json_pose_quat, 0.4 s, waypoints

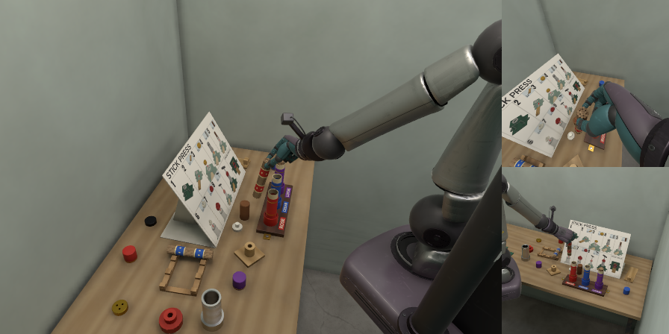R 472 167 300, 40 49 -77, 78 -63 0, 12, tips 15 28 124, 15 66 125, 7 44 67, -10 41 59, -22 40 53. Base. Camera -173 602 834, 70 -41 -58, -48 -88 4
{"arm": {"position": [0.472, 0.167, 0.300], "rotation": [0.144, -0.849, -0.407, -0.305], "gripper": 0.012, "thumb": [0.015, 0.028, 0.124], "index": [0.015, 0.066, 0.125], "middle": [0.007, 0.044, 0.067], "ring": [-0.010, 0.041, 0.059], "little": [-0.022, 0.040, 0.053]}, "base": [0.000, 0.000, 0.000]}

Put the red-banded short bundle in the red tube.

{"arm": {"position": [0.477, 0.101, 0.306], "rotation": [0.150, -0.845, -0.399, -0.323], "gripper": 0.000, "thumb": [0.015, 0.034, 0.123], "index": [0.015, 0.060, 0.124], "ring": [-0.010, 0.041, 0.060], "little": [-0.021, 0.040, 0.053]}}
